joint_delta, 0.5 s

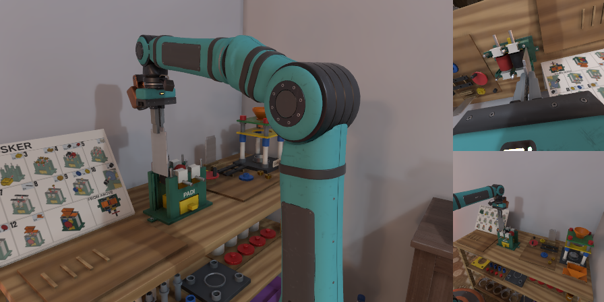R joints 8 -1 86 0 95 -11, 633 -79 286, 0 0 -100, -6 100 0, 5. Base. Camera -149 453 464, 66 -70 -26, -73 -69 0

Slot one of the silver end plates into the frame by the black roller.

R500499508500493500496 B500500500
